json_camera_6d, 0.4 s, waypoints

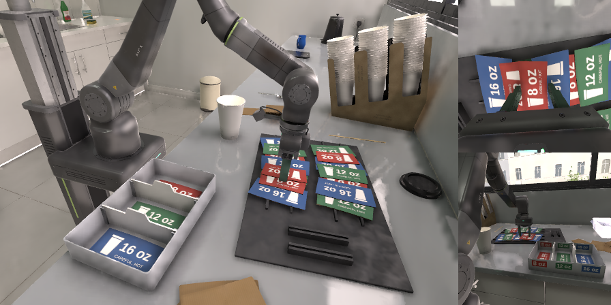R 149 46 702, -4 83 55, 26 -52 81, 56. Base. Camera 448, 4 -83 -55
{"arm": {"position": [0.149, 0.046, 0.702], "rotation": [-0.963, -0.177, 0.201, 0.265, -0.522, 0.811], "gripper": 0.056}, "base": [0.000, 0.000, 0.000]}

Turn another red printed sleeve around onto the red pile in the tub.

{"arm": {"position": [0.149, 0.029, 0.690], "rotation": [-0.948, -0.204, 0.243, 0.315, -0.515, 0.797], "gripper": 0.054}, "base": [0.000, 0.000, 0.000]}
